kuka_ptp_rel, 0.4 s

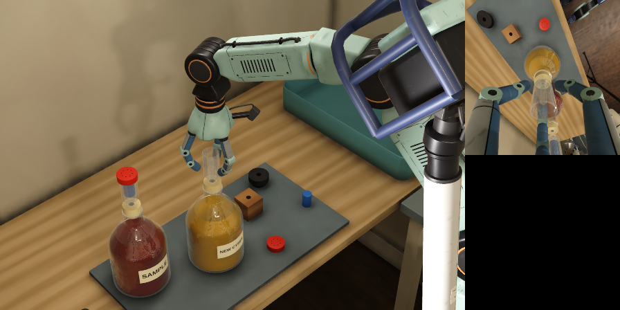R joints -20 23 77 -2 71 -99, 507 191 1074, 0 3 -100, -50 87 2, 46, tips 0 -31 147, 27 16 147, -27 16 147. Torso joints 257. Camera -452 972 2145, 57 -50 -65, -67 -74 -2

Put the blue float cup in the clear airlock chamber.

PTP_REL {A1 0.87, A2 -1.05, A3 -5.47, A4 0.21, A5 6.50, A6 -1.10}
GRIP(45.6)
